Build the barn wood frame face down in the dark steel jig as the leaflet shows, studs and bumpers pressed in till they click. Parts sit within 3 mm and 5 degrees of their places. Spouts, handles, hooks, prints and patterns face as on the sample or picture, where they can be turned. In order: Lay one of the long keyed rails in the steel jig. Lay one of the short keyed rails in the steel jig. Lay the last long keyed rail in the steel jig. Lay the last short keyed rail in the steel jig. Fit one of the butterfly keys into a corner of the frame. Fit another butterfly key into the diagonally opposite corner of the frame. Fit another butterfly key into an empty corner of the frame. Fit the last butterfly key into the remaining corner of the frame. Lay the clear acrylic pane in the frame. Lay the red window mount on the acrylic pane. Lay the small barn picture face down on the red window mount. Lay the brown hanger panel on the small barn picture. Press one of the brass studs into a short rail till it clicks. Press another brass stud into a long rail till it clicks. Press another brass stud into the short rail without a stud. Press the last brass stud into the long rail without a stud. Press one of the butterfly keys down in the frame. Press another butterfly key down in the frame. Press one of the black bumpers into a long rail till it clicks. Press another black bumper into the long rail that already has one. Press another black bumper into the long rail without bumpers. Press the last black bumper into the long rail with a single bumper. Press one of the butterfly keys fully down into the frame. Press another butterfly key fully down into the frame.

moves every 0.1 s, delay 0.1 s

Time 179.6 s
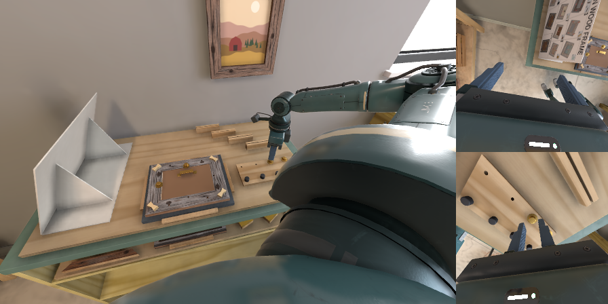C542 R542615374498600500529501596027e595532327 L356529287493594533598500519110e385513208 E455542

R501515500
R500514501
R500510501
R500505500
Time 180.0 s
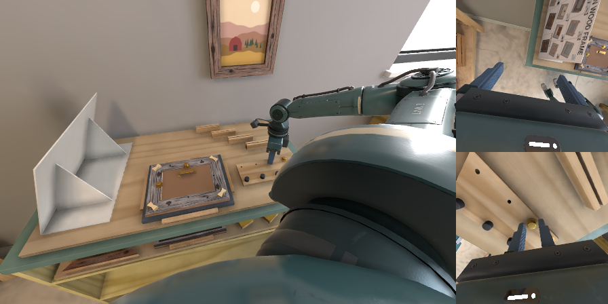C542 R542621374498600499529501596027e594534329 L356529287493594533598500519110e385513208 E455542

hold
hold
R500500500500500500473
hold
hold
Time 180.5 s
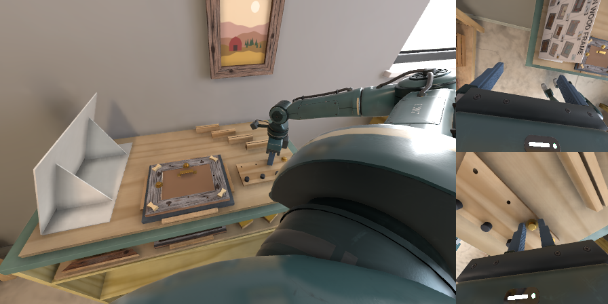C542 R542621374498600499529501596024e594534329 L356529287493594533598500519110e385513208 E455542

hold
hold
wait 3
R500495500
R499490499
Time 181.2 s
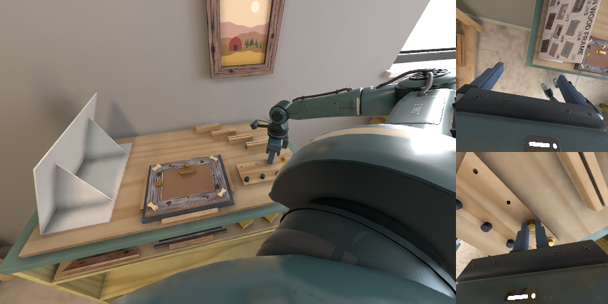C542 R542622374498600499529501596014e594534329 L356529287493594533598500519110e385513208 E455542

R491484496
R480481493
R468485489
R458491485
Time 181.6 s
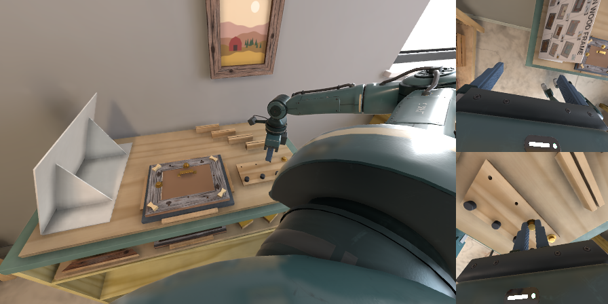C542 R538615372498600499529501596014e594534329 L356529287493594533598500519110e385513208 E455542

R454495483
R453496483
R453496483
R452496482e471523519
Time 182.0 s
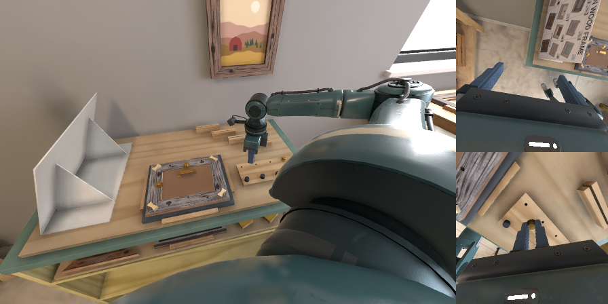C542 R519612365499600499529501596014e587542335 L356529287493594533598500519110e385513208 E455542

R454496482e468521518
R454496483e466519517
R460497485
R467498488
